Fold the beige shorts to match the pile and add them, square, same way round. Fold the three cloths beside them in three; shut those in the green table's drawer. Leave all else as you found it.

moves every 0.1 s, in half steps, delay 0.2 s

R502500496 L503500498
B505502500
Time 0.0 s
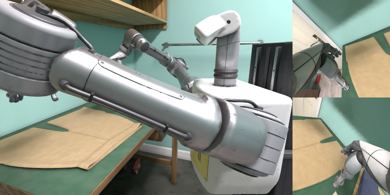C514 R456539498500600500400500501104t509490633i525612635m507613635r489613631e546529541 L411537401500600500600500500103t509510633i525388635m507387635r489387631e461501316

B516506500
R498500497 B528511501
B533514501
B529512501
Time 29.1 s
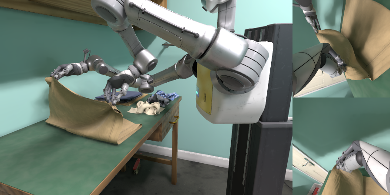C514 R386533486465533412407500537000t517540635i526553635m509556636r489551631e498555556 L462555445471570435588494454000t517461634i526448635m508448636r489448632e480467395

R519532531t507548473 L512520521t506458477
R517536532t507548473 L513520518t506458477
R517536532498498501500t507548473 L512522516t506458477
R518536529t507548473 L510524515t506458477
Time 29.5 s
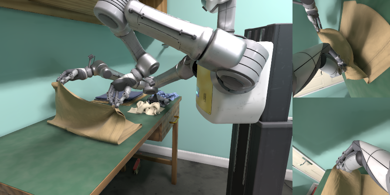C514 R389540493465533412407500537000t517540635i526553635m509556636r489551631e505559561 L464559449471570435588494454000t517461634i526448635m508448636r489448632e479471402

R517538527t507548473 L509522513t506458477
R517540527t507548473 L511522512t506458477
R516538526t507548473 L510524510t506458477
R513534522498500501500t507548473 L506522508t506458477
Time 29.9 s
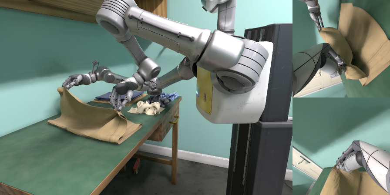C514 R392548499466532412407500536000t517540635i526553635m509556636r489551631e511561565 L466564453471570435588494454000t517461634i526448635m508448636r489448632e479475407

R510530518t507548473 L503518505t506458477
R509524513t507548473 L504514502t506458477
R509518509t507548473 L506512501t506458477
Rt507548473 Lt506458477
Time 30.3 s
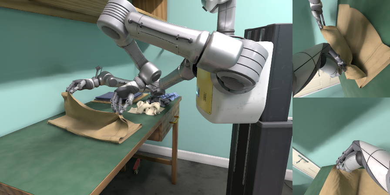C514 R394556504466531411407500536000t517540635i526553635m509556636r489551631e516564567 L467569455471570435588494454000t517461634i526448635m508448636r489448632e479478410

Rt507548473 Lt506458477
Rt507548473 Lt506458477
Rt507548473 Lt506458477
R502498499t507548473 Lt506458477
Rt507548473 Lt506458477
Rt507548473 Lt506458477
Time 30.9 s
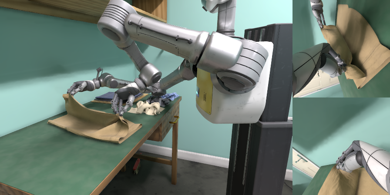C514 R395558505466531411407500536000t517540635i526553635m509556636r489551631e518564568 L467570455471571435588494453000t517461634i526448635m508448636r489448632e478479411

Rt507548473 Lt506458477
Rt507548473 Lt506458477
Rt507548473 Lt506458477e495512496
Rt507548473 Lt506458477e486528488
Rt507548473 Lt506458477e479542481
R503498498t507548473 L502500499t506458477e481540484
R506504505t507548473 L504504502t506458477e494522502
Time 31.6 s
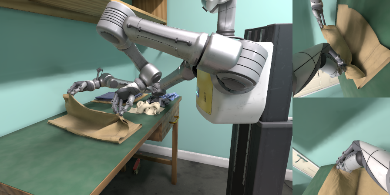C514 R395558505466531411407500536000t517540635i526553635m509556636r489551631e518564568 L467570455471571435588494453000t517461634i526448635m508448636r489448632e477481410

R511512512502502499500t507548473 L509506509t506458477e505504518
R513520522t507548473 L512510516t506458477e512496531
R516524526503500498500t507548473 L513514518t506458477e513502535
R516526526504500499500t507548473 L511516519t506458477
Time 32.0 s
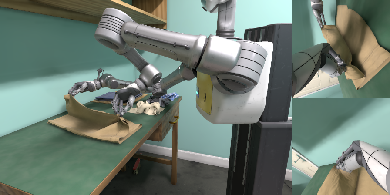C514 R396560507465532412407500537000t517540635i526553635m509556636r489551631e519564569 L468571456471571435588494453000t517461634i526448635m508448636r489448632e476486410

R516526526504500499500t507548473 L511516519500500500500t506458477
R516526526504500499500t507548473 L511516519498500501500t506458477
R517524527503500498500t507548473 L514514520t506458477
R517526527503500498500t507548473 L514516520t506458477
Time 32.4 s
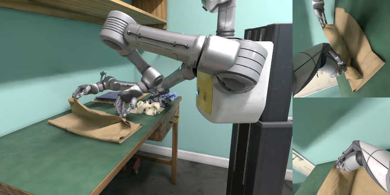C514 R398565513466534413407500537000t517540635i526553635m509556636r489551631e524563572 L470575461471570435588494454000t517461634i526448635m508448636r489448632e478487416

R517526527504500499500t507548473 L512514521t506458477
R516526526504500499500t507548473 L511516519t506458477
R516526526503500498500t507548473 L511514519t506458477
R516524526503500498500t507548473e511474519 L514516520t506458477
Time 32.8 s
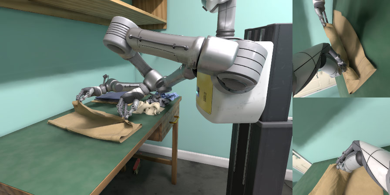C514 R401571519466537413407500537000t517540635i526553635m509556636r489551631e528561575 L472578465471570434588494454000t517461634i526448635m508448636r489448632e479490421

R516524526504500499500t507548473e511472519 L514514520t506458477
R514522524504500499500t507548473e508478514 L512514516t506458477e504526517
R512520521t507548473e506484508 L508510514t506458477e501530509
R510514515503500498500t507548473e502488506 L507508510t506458477e496532505
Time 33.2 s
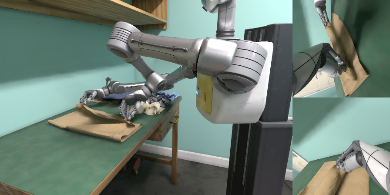C514 R404577525466539414407500537000t517540635i526553635m509556636r489551631e531557579 L474581470471569434588494454000t517461634i526448635m508448636r489448632e481493426

R509508509t507548473 L506506505t506458477e497528502
Rt507548473 L504502502t506458477e498516501
R503500498t507548473 Lt506458477e500508503
Rt507548473 Lt506458477
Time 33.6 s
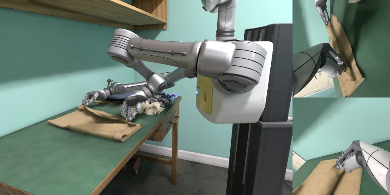C514 R405580529467541415407500537000t517540635i526553635m509556636r489551631e533555581 L475584472471570434588494454000t517461634i526448635m508448636r489448632e480499427

Rt507548473 Lt506458477
Rt507548473 L503500498t506458477
Rt507548473 Lt506458477
Rt507548473 Lt506458477
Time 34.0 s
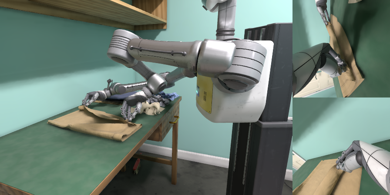C514 R405581528467541415407500537000t517540635i526553635m509556636r489551631e533554581 L475583472471570435588494454000t517461634i526448635m508448636r489448632e480499427

Rt507548473 L502498499498500501500t506458477
Rt507548473 Lt506458477
Rt507548473 Lt506458477
Rt507548473 Lt506458477
Rt507548474i492475487 Lt505459479i492524487m498514492
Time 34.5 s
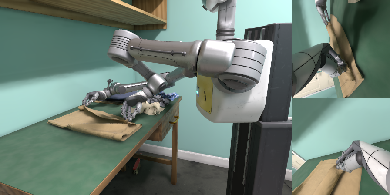C514 R405581529467541415407500537000t517540635i526553635m509556636r489551631e533554581 L475583472470569434588494454000t517461634i526448635m508448636r489448632e480499428

Rt504533485i496487494m497495496r500509502 Lt503472488i496511494m499503496r499492501
Rt499501497i500512501m498515500r500519502 Lt499500498i500488500m500488498r500481502
Rt496479499i500530501m498527501r500528500 Lt496521501i501468502m501469500r500472500
Rt496472499i498532500m498527500 Lt495528501i499470500m499471500
Rt496474500i499523498m499518499r500511499 Lt496523501i498478499m499479500r500490498
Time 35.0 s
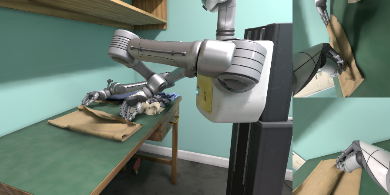C514 R405581528467541415407500537003t517542634i527559636m508564635r489564633e533554581 L475583472470569434588494454002t517459632i526441635m507440634r488435633e480499428

Rt498490499i499508499m500507499r500509499 Lt499509500r500492499
Rt500498500m500501500 Lt500501500i500498500m500498500
Rt500501500 Lr500495500
hold
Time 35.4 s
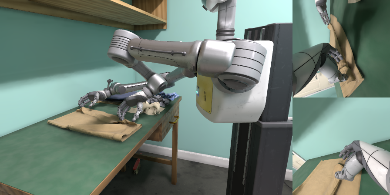C514 R405581529467541415407500537055t513515634i525586635m507586635r489584631e533554581 L475583472470569434588494454055t513485634i524414635m506414635r489417631e480499428

Li500501500m500501500
R504496499504500499500 L502496499506500498500
R504496502508500497500 L503496500509500496500
R506494505508500497500 L503496500511500495500
R507494507509500496500 L504496502510500493500
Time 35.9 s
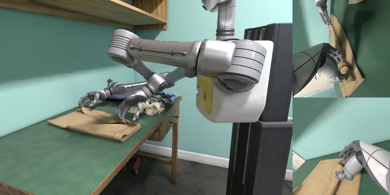C514 R405581529467543416407500537054t513516634i525586636m506586635r489586631e533554581 L475583472471571436588494453054t513484634i525414636m506414635r489414631e480499427

R510492510509500496500 L505494504510500493500
R512492514509500496500 L507494507510500493500
R513492518510500498500 L506492508511500495500
R514492520510500498500 L507492510513500494500
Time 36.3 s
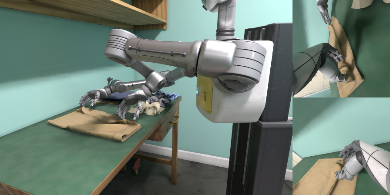C514 R407580531468549419407500537054t513516634i525586636m506586635r489586631e533552582 L476583474474576441588493453053t513484634i525414636m506414635r489414631e478499424

R514488524509500496500 L508490511511500492500
R516486526509498496500 L509488513510500493500
R518482529508498497500 L510484515511500495500
R520478532508500497500 L512480516511500495500
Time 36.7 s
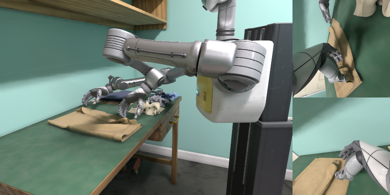C514 R409579536469555422407500537054t513516634i525586636m506586635r489586631e535547584 L477582476478582447588493452053t513484634i525414636m506414635r489414631e477499421

R520472535509500496500 L511474519510500493500
R520466535510500498500 L510470518510500493500
R518464529509500496500 L510466515511500495500
R515464521509500496500 L507466510511500495500
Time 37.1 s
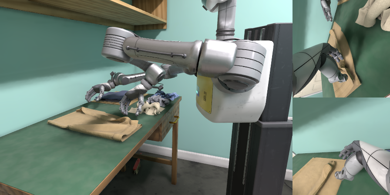C514 R412575544471560425407500536054t513516634i525586636m506586635r489586631e538539588 L479578481482586453587492452053t513484634i525414636m506414635r489414631e477497419

R509468513509500496500 L505468507510500493500e492498479
R506474508509500496500 L504476502510500493500
R504484502506500498500 L503486500507500495500
hold
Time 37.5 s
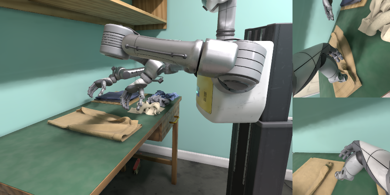C514 R415569549472565429407500536054t513516634i525586636m506586635r489586631e540531590 L480572483486590460587492451053t513484634i525414636m506414635r489414631e476495416

R503498498
hold
R501498494502500499500t500498500i500501500m500502500r500502500 L501500494t500501500i500498500m500498500r500498500
R497496482506500498500t499495500i500505500m500505500r500505500 L495498489504498499500t499505500i500495500m500495500r500494500
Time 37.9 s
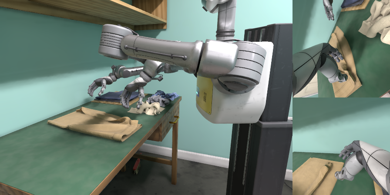C514 R415568549473567431407500536054t513516634i525586636m506586635r489586631e541529590 L480571484487591461587492451053t513484634i525414636m506414635r489414631e475495415

R490496465512500496500t499492500i500508500m500509500r500508500 L487498482509496499500t499508500i500492500m500491500r500491500
R484496445520500493500t498490500i500510500m500510500r500510500 L477498475513494498500t498510500i500490500m500490500r500490500
R480498433526500489500t498489500i500511500m500511500r500511500 L470500467515492497500t498511500i500489500m500489500r500490500
R478500427528500488500t498489500i500511500m500511500r500511500 L467502464517492496500t498511500i500489500m500489500r500489500
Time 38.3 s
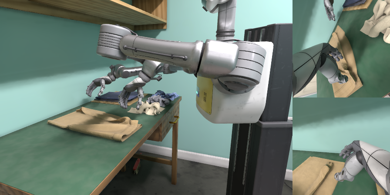C514 R414568545474571435407500536066t512510634i525592636m506592635r489593631e539530590 L479571482488593465588493452066t512490634i525408636m506408635r489407631e474496412

R478500427529500489500t498489500i500511500m500511500r500510500 L470502465518492497500t498511500i500489500m500489500r500489500
R479504429529500489500t498490499i500510499m500511500r500509500 L473504468519492496500t498511499m500489500r500490500
R481504428531500488500t499493499m500508500r500508500 L475504468519492496500i500493499m500492500r500492500
R479506429531500488500i500503499 L474506470519490496500
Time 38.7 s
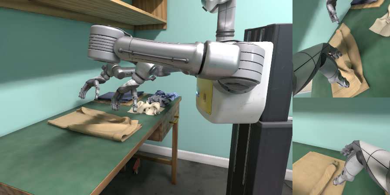C514 R409569531481585450407500537096t510495634i525607636m506607636r489607631e527535585 L472571475492597476590497457095t510505634i525393636m506393635r489393632e470497399

R479508429531498488500e417502448 L476508470518490497500
R480512431529498489500e423502447 L478510472517492496500
R482516432525500490500e429506445 L482514474515494497500
R482524437517500493500 L483520475512498496500
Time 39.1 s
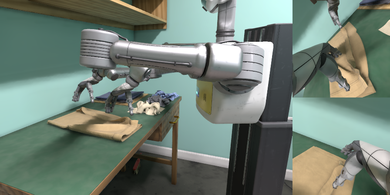C514 R405572518488595469407500536104t509490633i525612635m506613636r489613631e511537576 L467573470495599488593500462103t509510633i525388635m506387635r488387632e468501387

R483532441514500495500 L485530479510500498500
R487536450510500498500 L487534482509500496500
R492534457508500497500 L490532485508500497500
R494526467506500498500 L495526489506500498500
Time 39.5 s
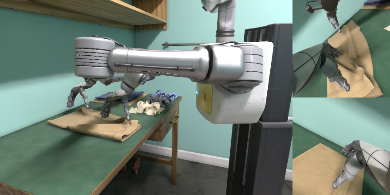C514 R401578506493598482407500536104t509490633i525612635m506613636r489613631e499539565 L463578466498600496593500464103t509510633i525388635m506387635r488387632e468506377

R496518476504500499500 L497518492
R498510487 L501510494
hold
L502498499
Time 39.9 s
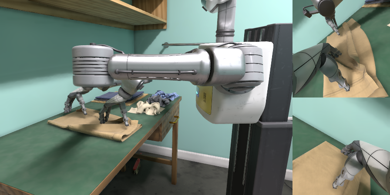C514 R400583500494599485407500536104t509490633i525612635m506613636r489613631e494542559 L462584464500600500593500464103t509510633i525388635m506387635r488387632e468511372

hold
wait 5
R502504503 L504504502
R506512508 L506512505
R508520514 L507518510
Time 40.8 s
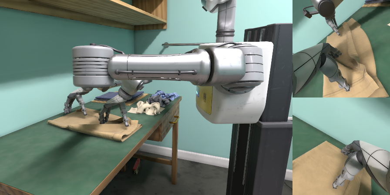C514 R400583500494599485407500536104t509490633i525612635m506613636r489613631e494543558 L462584464500600500593500464103t509510633i525388635m506387635r488387632e468511372

R511520519 L508518514
R513512525 L511512519
R515502531 L513504522
R516498533 L513498525
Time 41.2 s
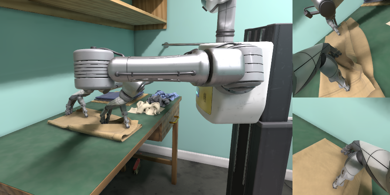C514 R401587503494599485407500536104t509490633i525612635m506613636r489613631e496545560 L462587467500600500593500464103t509510633i525388635m506387635r488387632e467513375

R517498532 L513498525
R517498532e518488522 L512498524e501514522
R516498533502500499500 L512498524e501516522
R516498533 L512500524e502510528
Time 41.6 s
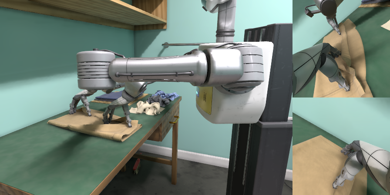C514 R404588510494599485407500536104t509490633i525612635m507613635r489613631e501544565 L465588472500600500593500464103t509510633i525388635m506387635r488387632e467514381

R517498532 L513500525
R517500532 L513500525
R516496533m499499500 L514496527
R517498532 L514498524
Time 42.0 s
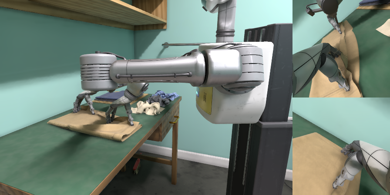C514 R407588517494599486407500536104t509490633i525612635m507613635r489613631e505542570 L467588477500600500593500464103t509510633i525388635m506387635r488387632e467516386

R517498532 L514498524
R517498532 L514498524
R516498533 L514498527
R516498533 L514498527
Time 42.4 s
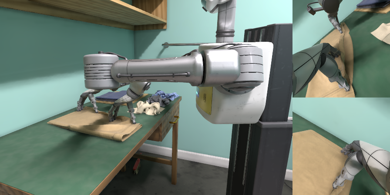C514 R410588524494599486407500536104t509490633i525612635m506613635r489613631e510540574 L469588482500600500593500464103t509510633i525388635m506387635r488387632e468516392

R517496532 L514498527
R517498532 L516498526
R517496532 L516498526
R517496532 L516498526
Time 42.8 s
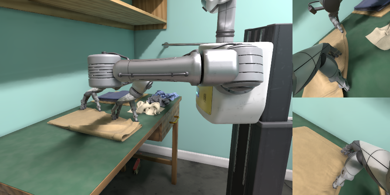C514 R413588531494599486407500536104t509490633i525612635m506612635r489613631e515538578 L472588488500600500593500464103t509510633i525388635m506387635r488387632e469516398

R517496532 L514498524
R516496533 L514496524
R515494531e519480513 L515494521
R515488528 L515490521
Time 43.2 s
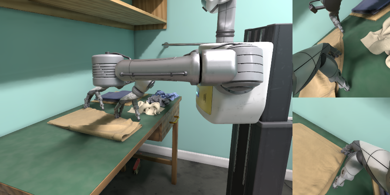C514 R416588538494599486407500536104t509490633i525612635m506612635r489613631e520536581 L474588494500600500593500464103t509510633i525388635m506387635r488387632e470517404

R514480527 L511484519
R512474524 L512478516502500499500
R511470522 L510474515
R510470518 L508474511e502496510
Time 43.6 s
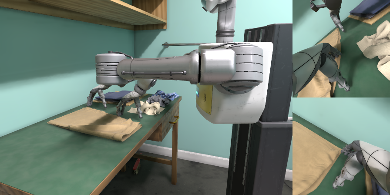C514 R418586544494599486407500536104t509490633i525612635m506612635r489613631e525531584 L477586499500600500593500464103t509510633i525388635m506387635r488387632e472516409

R509474513 L507478510e502496510
R507480510 L506484508e501498509
R505482507 L505484507e503496508
R505490504
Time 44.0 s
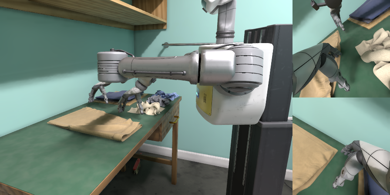C514 R420581548494599486407500536104t509490633i525612635m506612635r489613631e527528586 L478582502500600500593500464103t509510633i525388635m506387635r488387632e472514411

hold
R502498499
hold
R501498494t501504501i499495501m500498500r500498500 L501498494t501496501i500503501m500502500r500502500
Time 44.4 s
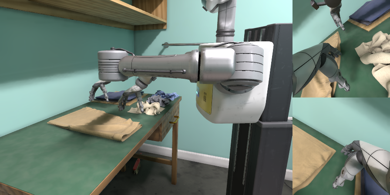C514 R420579550494599486407500536104t509490633i525612635m506612635r489613631e528525587 L478580503500600500593500464103t509510633i525388635m506387635r488387632e473514412

R507496478500496500500t501508501i499492501m500495500r500495500 L493496480t501493501i500507501m500505500r500505500
R512494458503492500500t502510501i500489501m500492500r500492500 L484496460501498502500t501491500i500510500m500508500r500508500
R515494431504488502500t502510500i500489500m500490500r500490500 L473494438501496502500t502490500i500511500m500510500r500510500
R516494415506486501500t502510500i500489500m500489500r500489500 L465492422501496502500t502490500i500509499m500511500r500511500
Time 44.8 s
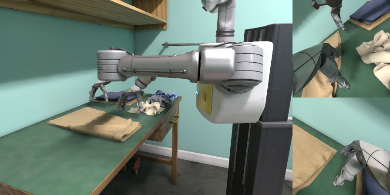C514 R421579547495599486406500535095t510496634i524605636m506609635r489610631e528525587 L477580501500600500593500464096t510505634i525394636m506391635r489390632e472513411

R519494406506484501500t502510500i500490500m500489500r500489500 L460492416498496501500t502490500i500509500m500511500r500511500
R520492407504484499500t502510500i500490500m500489500r500489500 L460492416498496501500t502490500i500510500m500511500r500511500e486496417
R520492407503484500500t502510500i500490500m500489500r500489500 L461492417498496501500t502489500i500511500m500511500r500511500
R519492409503484500500t502510500i500496500m500489500r500489500 L461492417501496502500t502490500i500511500m500511500r500511500
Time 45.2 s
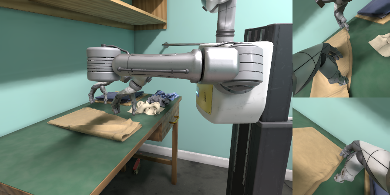C514 R424578531495599489403498525069t512509634i525592636m506595635r489596631e524528585 L470579485499600501594501467070t512492634i525406635m506404635r489404632e469511397

R520494407504482502500t500503500i500495500m501495500r500495500 L461492417501494502500t500497500i500505500m500505500r500505500
R520492407506482501500t500502500m501495500r500495500e456516472 L460492416t500498500i500503500m500505500r500505500
R520492407506484501500t500499500i500499500m500499500e450512467 L463492416498496501500t500498500
R518492407504484499500t500509499i500496499m500497499 L463492416498496501500t500493499i499505499
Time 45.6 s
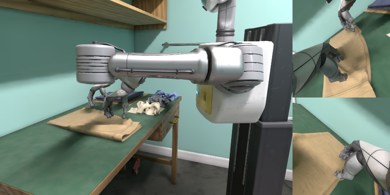C514 R428577512495599491401496514050t513518634i525584636m506584635r489585631e517533580 L462577468498600502595503470050t513483634i525417635m506415635r489415632e467510379

R519494409503484500500t500501500i500499500m500499500 L461492417500494503500t500500501i500501500
R520494407503482500500t500502500i500498500 L460492416t500498500i500501500m500501500
R522494409506484501500t500498500i500501500 L461492417500496500500t500501500i500498500
R520492407506484501500 L460492416500496500500i500499500
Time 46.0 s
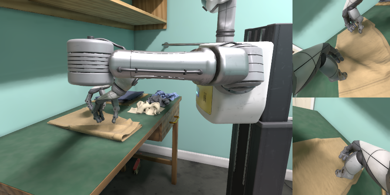C514 R432576494495600494400495502044t514521634i525581635m507582635r489582631e508536573 L454576451496600501596504473044t514480634i525420635m506418635r489418632e469508361

R520492407506484501500 L460492416501494502500
R519494409503484500500e448508444 L461492417
R519494416503484500500 L466494424500496503500
R517494427503486500500 L471494435
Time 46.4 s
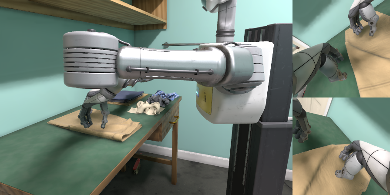C514 R436575475495600497401495491045t514520634i525581635m507582635r489582631e497540563 L445575434496600502597504476044t514480634i525419635m506419635r489418632e475506344

R512496445503490500500 L478494452501498502500
R508496460503494500500 L483494463500498500500
R507498478500496500500 L492496479500498500500
R504498492500498500500
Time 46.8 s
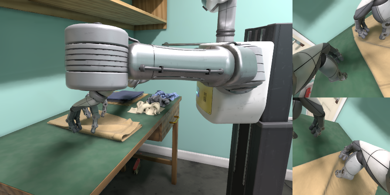C514 R439574462495600499402495482045t514520634i525581635m507582635r489582631e489541553 L440574422495600502597506477044t514480634i525419635m506419635r489418632e481504332

hold
hold
hold
hold
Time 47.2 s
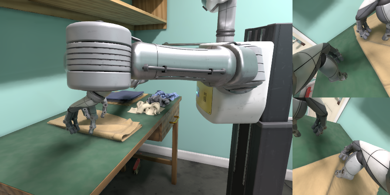C514 R439574460495600500402495481045t514520634i525581635m507582635r489582631e488541551 L439574420495600502597505478044t514480634i525419635m506419635r489418632e482504330

L501500502
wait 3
L503498500 B498503496
B491510485
B482521469
